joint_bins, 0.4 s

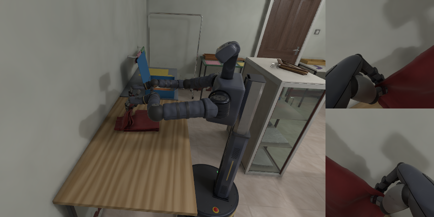R joints 61 29 -59 78 39 -31 26, 746 -78 967, 47 27 -84, 75 37 54, 3, tips 19 32 124, 21 50 126, 7 50 125, -13 47 122, -28 49 109. L joints 84 26 -99 97 13 -83 101, 677 97 966, 53 11 -84, -81 -23 -54, 2, tips 16 -34 125, 21 -52 126, 6 -52 126, -13 -48 122, -27 -49 109. Torso joints 670. Base. Camera 123 1089 1607, 25 -83 -50, -95 -30 4

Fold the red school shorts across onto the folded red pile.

104 139 138 150 104 134 141 0 128 128 128 128 128 128 128 128 128 128 128 128 128 128 128 117 124 122 140 109 111 140 0 128 128 128 128 128 128 128 128 128 128 128 128 128 128 128 128 128 128 128
